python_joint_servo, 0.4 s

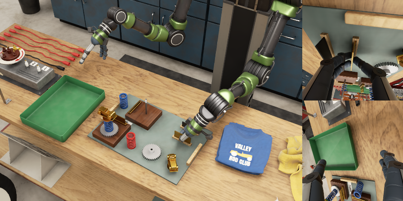R joints 34 10 119 21 -69 151, 568 -489 176, 35 -21 -91, -93 4 -37, 126, tips 0 -75 146, 12 74 147, -12 74 147. L joints -6 18 89 18 -66 -164, 643 64 48, -5 -45 -89, 100 0 -6, 0, tips 0 8 146, 12 -8 147, -12 -9 147. Torso joints 643. Base. Camera 1514 502 1232, -58 -40 -71, -56 83 -1
right.servo_j([0.591, 0.170, 2.084, 0.361, -1.198, 2.630])
right.gripper.move(0.126)
right.move_thumb(0.000, -0.075, 0.146)
right.move_index(0.012, 0.074, 0.147)
right.move_middle(-0.012, 0.074, 0.147)
left.servo_j([-0.111, 0.316, 1.562, 0.307, -1.156, -2.862])
left.gripper.move(0.000)
left.move_thumb(0.000, 0.008, 0.146)
left.move_index(0.012, -0.008, 0.147)
left.move_middle(-0.012, -0.009, 0.147)
torso.move(0.643)
base.move(0.000, 0.000, 0.000)

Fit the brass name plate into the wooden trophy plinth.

right.servo_j([0.591, 0.170, 2.083, 0.361, -1.197, 2.630])
left.servo_j([-0.253, 0.341, 1.717, 0.012, -1.300, -2.519])
left.move_thumb(0.000, -0.001, 0.141)
left.move_index(0.012, -0.001, 0.144)
left.move_middle(-0.012, 0.000, 0.144)
